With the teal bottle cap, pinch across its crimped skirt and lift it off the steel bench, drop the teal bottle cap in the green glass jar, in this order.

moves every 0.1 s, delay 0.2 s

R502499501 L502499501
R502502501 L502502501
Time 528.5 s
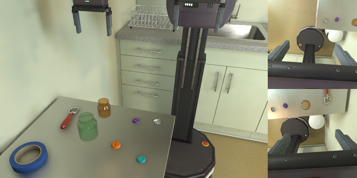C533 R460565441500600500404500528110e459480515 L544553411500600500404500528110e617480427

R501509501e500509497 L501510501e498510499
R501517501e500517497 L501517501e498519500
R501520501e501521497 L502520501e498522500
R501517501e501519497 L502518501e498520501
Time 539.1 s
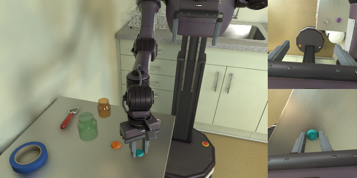C533 R499641368500600492408497461031e509591463 L544563411500600500404500528110e617490428

R485487507485506501500
R483485509488509500500
R480481512489511499500
R477477514490513499500
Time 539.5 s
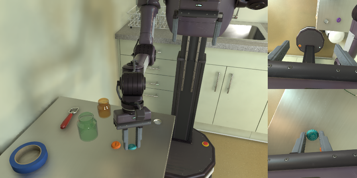C533 R492636372497595470405488473031e509601476 L544563411500600500404500528110e617490428

R475474515490514499500
R475474516489515499500
R474476517489515499500
R473479517490514498500
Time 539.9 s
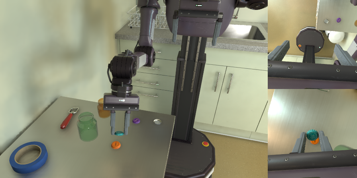C533 R481625378491589456401487496031e509606485 L544563411500600500404500528110e617490428

R471483518492515497500
R468487521494516497500
R466490523496516496500
R467493523496515496500
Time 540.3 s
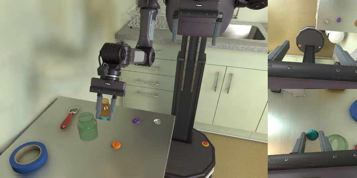C533 R465617388482583448403493523031e509609491 L544563411500600500404500528110e617490428

R473500520496513497500
R480507515497510498500
R488511509499506498500
R496512504
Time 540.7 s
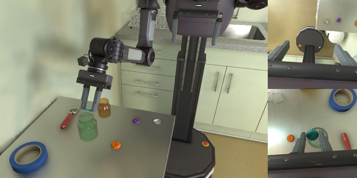C533 R455617395477582447408499539031e510610495 L544563411500600500404500528110e617490428

R500508501
R501503501
hold
hold
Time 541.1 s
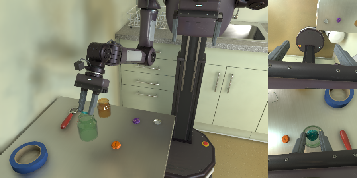C533 R453621395477582448409500541031e511610496 L544563411500600500404500528110e617490428

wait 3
R502498501
hold
hold
R501499501500500500512
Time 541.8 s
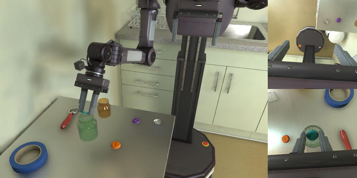C533 R453621396477582448409500541031e511610496 L544563411500600500404500528110e617490428

hold
hold
hold
R502499501500500500540
R503492503498500501540
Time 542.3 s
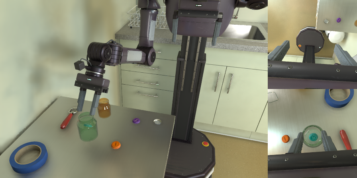C533 R453621396477582448409500541043e511610496 L544563411500600500404500528110e617490428

R504481507495500503540
R507473512493500504530
R511469518492500504524
R511471521492500504500
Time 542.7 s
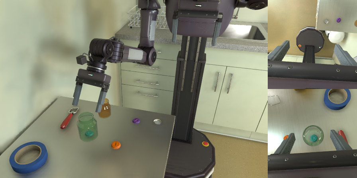C533 R456612399473577442409499541108e513611499 L544563411500600500404500528110e617490428

R509476519494500503500
R507485512496500502500
hold
hold
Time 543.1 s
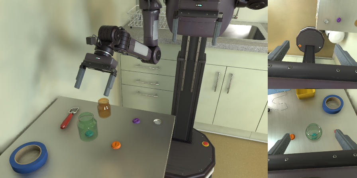C533 R459604406470571436409499541110e519613505 L544563411500600500404500528110e617490428

hold
R501499501
hold
hold
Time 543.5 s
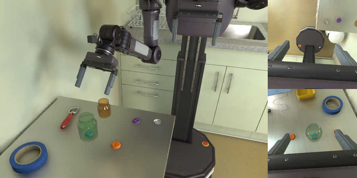C533 R459604406470570436409499541110e519613505 L544563411500600500404500528110e617490428

hold
hold
hold
hold
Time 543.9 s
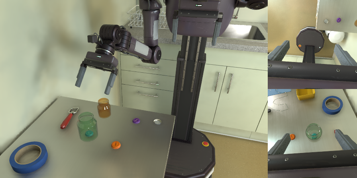C533 R459604406470570436409499541110e519613505 L544563411500600500404500528110e617490428

hold
hold
hold
hold
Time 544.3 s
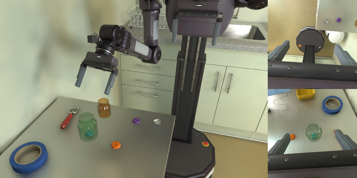C533 R459604406470570436409499541110e519613505 L544563411500600500404500528110e617490428

hold
hold
hold
hold
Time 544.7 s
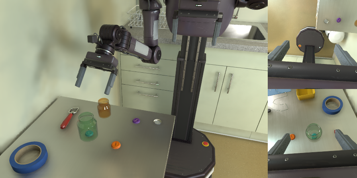C533 R459604406470570436409499541110e519613505 L544563411500600500404500528110e617490428

done
